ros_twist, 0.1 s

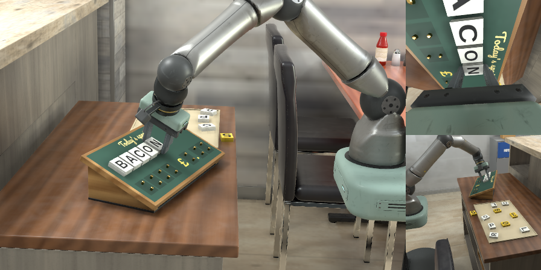R 609 194 94, 22 -46 -86, 85 -34 40, 44. Camera 459 1719 590, 2 -95 -30, -100 -4 3

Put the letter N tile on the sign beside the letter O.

twist: {linear: {x: 0.003, y: -0.001, z: -0.008}, angular: {x: 0.00, y: 0.00, z: 0.00}}
gripper: {position: 0.034}
